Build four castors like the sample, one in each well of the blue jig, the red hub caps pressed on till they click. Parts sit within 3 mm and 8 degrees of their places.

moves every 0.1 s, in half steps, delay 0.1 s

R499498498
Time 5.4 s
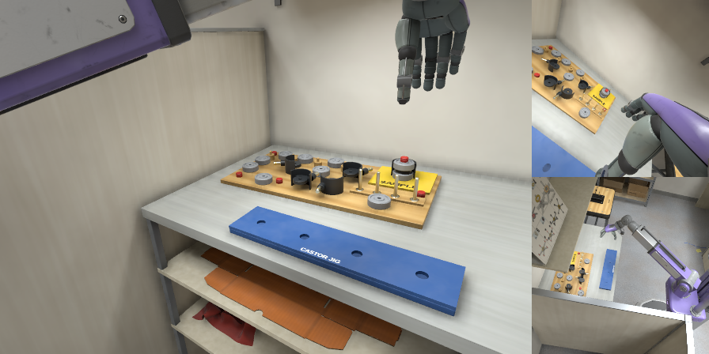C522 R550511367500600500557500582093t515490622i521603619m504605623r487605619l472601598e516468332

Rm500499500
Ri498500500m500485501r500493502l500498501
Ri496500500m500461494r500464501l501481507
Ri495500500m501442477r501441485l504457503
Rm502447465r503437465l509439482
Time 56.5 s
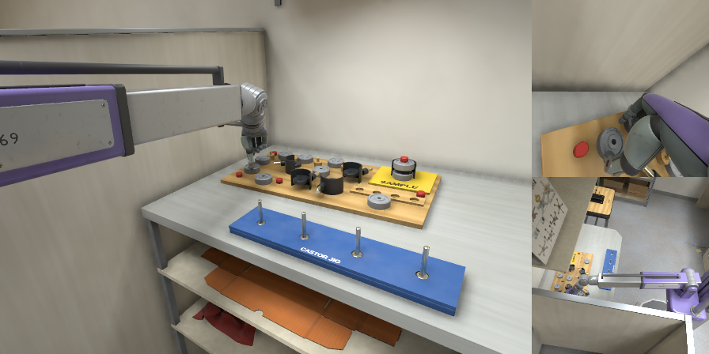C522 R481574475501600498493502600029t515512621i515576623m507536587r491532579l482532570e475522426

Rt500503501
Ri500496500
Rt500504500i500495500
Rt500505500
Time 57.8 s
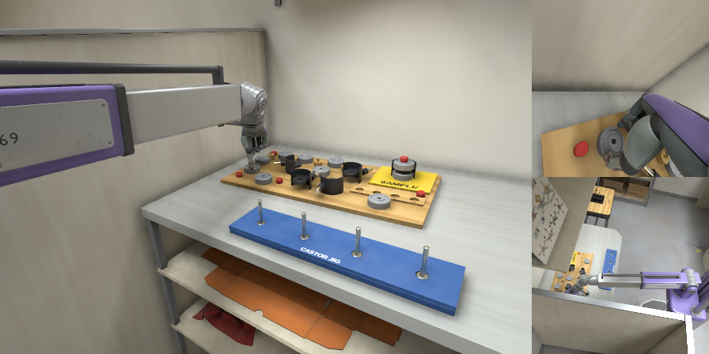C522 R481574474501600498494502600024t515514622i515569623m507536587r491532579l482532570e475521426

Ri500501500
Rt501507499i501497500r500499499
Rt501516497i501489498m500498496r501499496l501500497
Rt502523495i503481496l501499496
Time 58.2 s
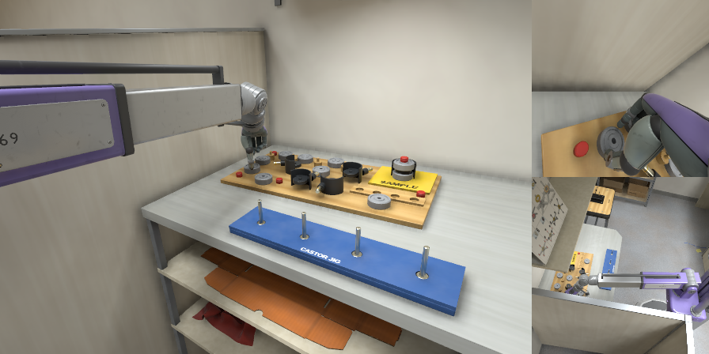C522 R481574475501600498494502600020t515517621i516568623m507536586r491531578l482532570e475521426

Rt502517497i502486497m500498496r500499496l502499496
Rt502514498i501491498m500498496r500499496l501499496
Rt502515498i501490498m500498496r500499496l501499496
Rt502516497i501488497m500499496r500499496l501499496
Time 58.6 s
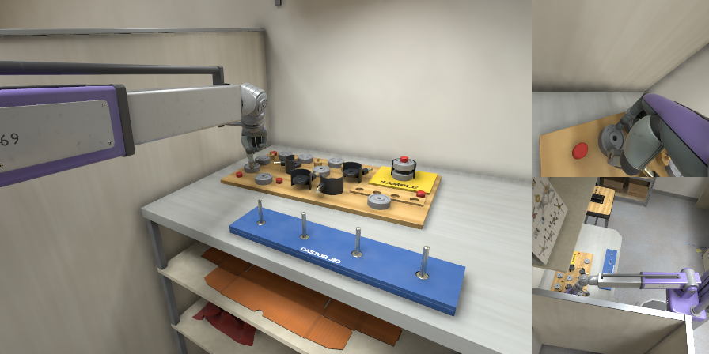C522 R481574475500600499493501600014t514519621i516564622m507534581r492530574l483531564e475522426

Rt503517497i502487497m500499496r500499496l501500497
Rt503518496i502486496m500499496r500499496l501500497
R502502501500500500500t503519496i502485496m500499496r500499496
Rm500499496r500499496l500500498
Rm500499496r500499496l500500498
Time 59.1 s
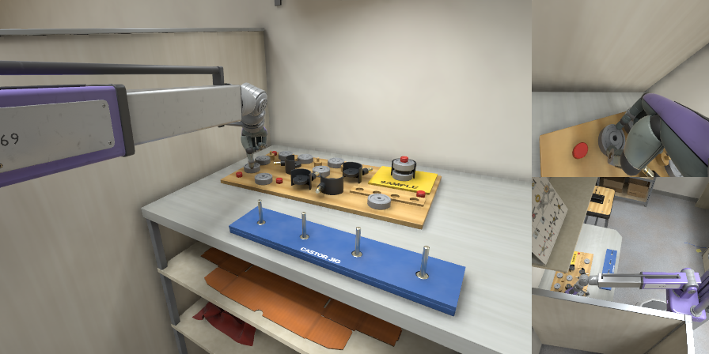C522 R481574475501600499493501600013t514520621i516564622m507532576r492529570l484530560e475521426

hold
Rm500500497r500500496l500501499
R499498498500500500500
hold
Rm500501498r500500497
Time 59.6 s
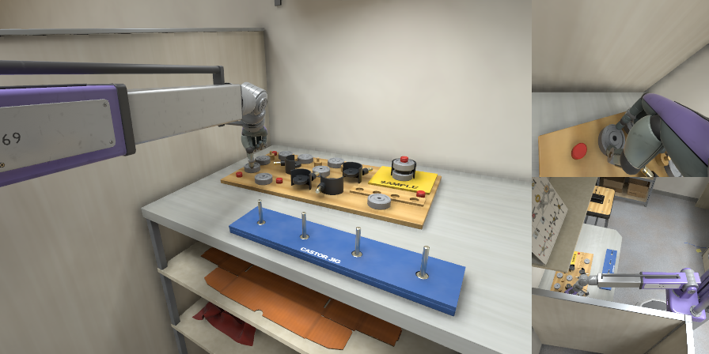C522 R481574475501600498493502600013t515521621i516565622m507532571r492529565l483531557e475521426

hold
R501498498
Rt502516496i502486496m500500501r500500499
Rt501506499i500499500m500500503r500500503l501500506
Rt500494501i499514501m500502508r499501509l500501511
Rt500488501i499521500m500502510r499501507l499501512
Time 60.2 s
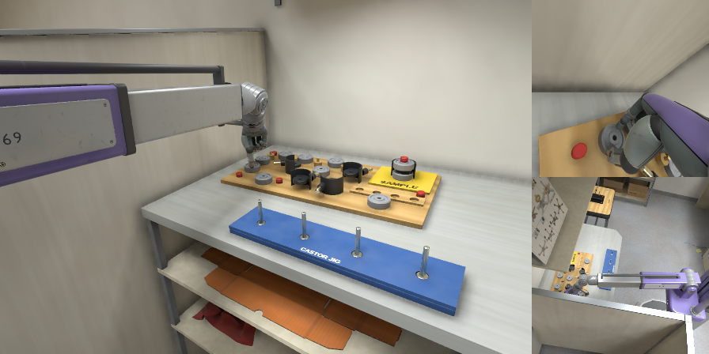C522 R481574475500600499493501600013t515521621i516566623m507533572r492528566l483531559e475521426

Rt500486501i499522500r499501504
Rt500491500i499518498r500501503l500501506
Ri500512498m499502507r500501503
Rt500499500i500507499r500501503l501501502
